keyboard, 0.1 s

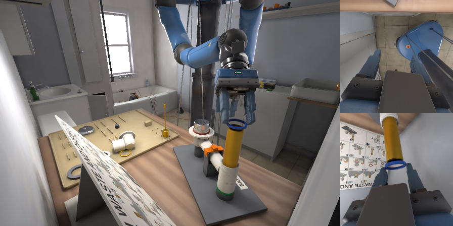R 158 159 341, -8 73 -68, 99 0 -12, 46. L 262 298 709, -6 99 -10, -54 5 84, 70. Base. Camera 1268, 0 39 92, 100 1 0

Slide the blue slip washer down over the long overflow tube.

R> f4 x10
